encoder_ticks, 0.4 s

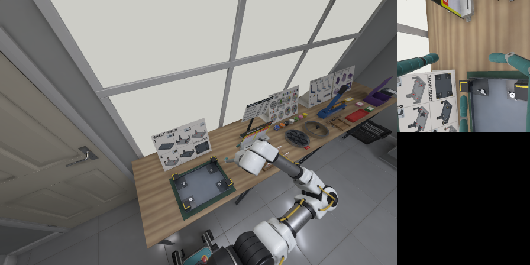R joints 157 90 -112 130 -102 105 70, 446 -436 261, 52 -32 -79, -60 53 -60, 99, tips 0 -56 199, 48 28 199, -48 28 199. Torso joints 249. Base. Camera 160 -45 968, 59 -29 -75, -44 -90 0
3830,3077,779,3522,883,3244,2850,99,0,-56,199,48,28,199,-48,28,199,249,0,0,2048

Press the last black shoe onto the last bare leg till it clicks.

done
